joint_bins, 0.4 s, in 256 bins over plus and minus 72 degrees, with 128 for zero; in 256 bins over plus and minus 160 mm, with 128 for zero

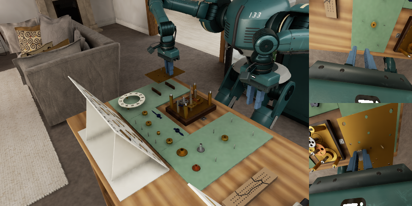R joints 115 44 -117 116 -77 75 -114, 400 -173 125, 0 0 -100, 0 -100 0, 14. L joints 121 64 -115 117 -76 88 -137, 394 285 172, 0 0 -100, -10 -99 0, 22. Torso joints 349. Base. Camera 976 634 621, -42 -72 -56, -82 56 -10

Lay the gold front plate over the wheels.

131 103 140 115 142 133 139 0 128 128 128 128 128 128 128 52 129 128 128 128
